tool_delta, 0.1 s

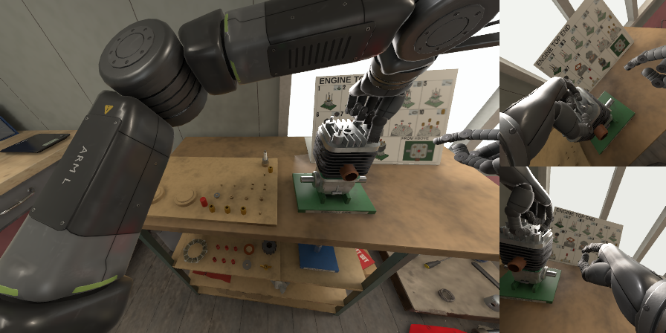R 358 231 232, -32 82 47, 30 -38 87, 0, tips 33 78 94, 29 110 121, 5 40 64, -10 38 59, -22 37 55. L 235 191 312, 0 100 0, -42 0 -91, 17, tips 18 -24 107, 17 -69 108, 6 -43 74, -10 -40 65, -21 -40 59. Base. Head 25 30. Camera 410, -5 64 77, 100 8 0

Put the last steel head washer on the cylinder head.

R500500500500500500500t500501500i500500500m500500500r500499500l500500500 L498500488500500500501t500500500i500499500m500500501r500500500l500501501 B500500500
